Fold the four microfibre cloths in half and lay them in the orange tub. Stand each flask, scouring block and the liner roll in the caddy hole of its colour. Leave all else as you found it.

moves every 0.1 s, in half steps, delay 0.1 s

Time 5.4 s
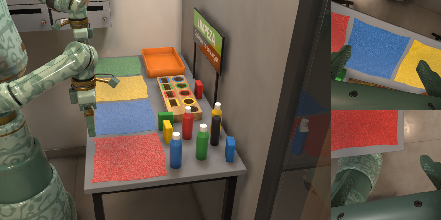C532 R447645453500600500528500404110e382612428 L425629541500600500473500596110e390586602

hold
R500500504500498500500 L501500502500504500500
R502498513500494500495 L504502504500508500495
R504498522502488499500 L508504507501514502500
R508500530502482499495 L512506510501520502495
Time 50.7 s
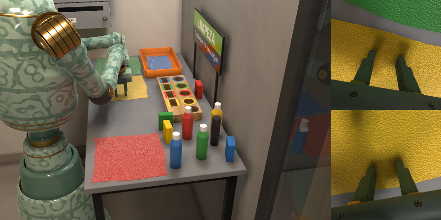C532 R452696588499600507599500517034e444650514 L444696631499600507599500517035e373644624

R497506499 L500506500498498501497
L500506500498498501509
hold
hold
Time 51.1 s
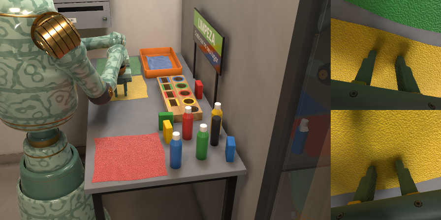C532 R452696588499600507599500517033e443650514 L444696631499600506599500517033e373644624

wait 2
R500506500500500500492 L497506499500500500492
hold
R500504500 L497504499
L500504500
R502506499499500498493 L500504500500500500493
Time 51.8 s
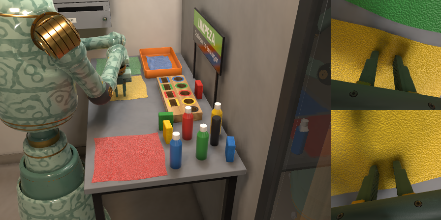C532 R451696588498600507598501517025e443650514 L444696631499600506599500517025e373644624

L500506500
R502504499
hold
R502506499500500500493 L500504500500500500493
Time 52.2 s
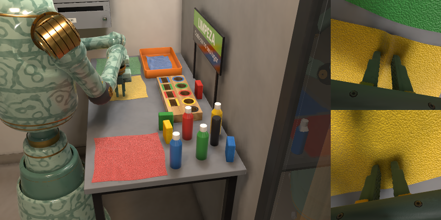C532 R451696588498600506598500517019e443650514 L444696631499600506599500517019e373644624

hold
hold
hold
R504504500501500497495 L500506500500500500495
hold
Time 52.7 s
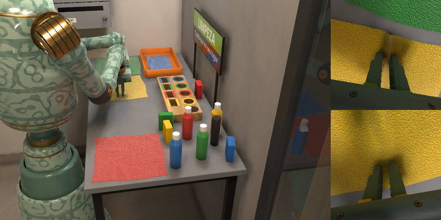C532 R451696588498600507599501517013e443650514 L444696631499600506599500517013e373644624

R502506499500500500503
L500504500
R502506499499500498495 L500504500500500500495
hold
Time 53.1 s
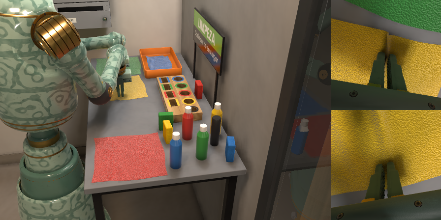C532 R451696588498600507599501517007e443650514 L444696631499600506599500517006e373644624

L500506500
R502504499500500500500
hold
R502506499 L500504500
hold
hold
L500506500
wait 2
L500504500
hold
L500506500
hold
R502504499
L500504500
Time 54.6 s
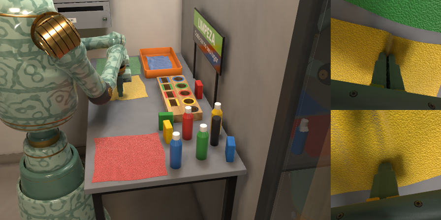C532 R451696588499600507599500517000e443650514 L444696631499600506599500517002e373644624

R502506499
hold
hold
L500506500
hold
hold
hold
L500504500
hold
L500506500
hold
R502504499
L500504500
R502506499
hold
L500506500
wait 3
L500504500
hold
hold
L500506500
hold
R502504499
L500504500
R502506499
hold
L500506500
hold
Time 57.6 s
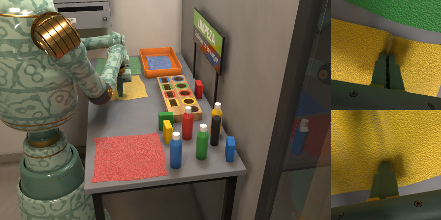C532 R451696588499600507599500517000e443650514 L444696631499600506599500517002e373644624

hold
hold
L500504500
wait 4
R504492498
R506486499
hold
hold
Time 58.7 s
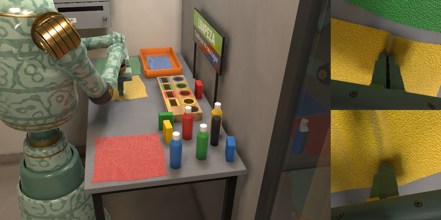C532 R452695588499600507599500517000e444650514 L444696631499600506599500517002e373644624

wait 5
R501498502500502500522
R501498502500502500540
R500496500500500500535
R500496500
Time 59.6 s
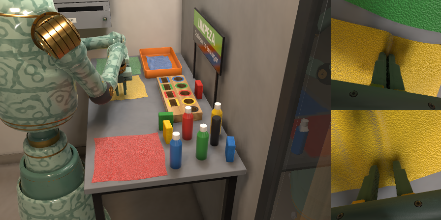C532 R452694588499600507599500516039e444650515 L444696631499600506599500517002e373644624

hold
hold
R500506500e504500498
R502510499e504500496
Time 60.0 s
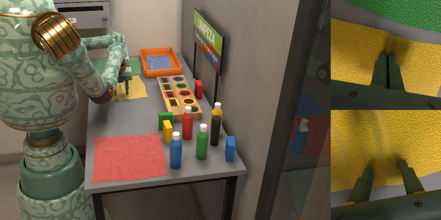C532 R452694588499600507599500517044e444650515 L444696631499600506599500517002e373644624

R502508499e503502496
Re502502499
hold
hold
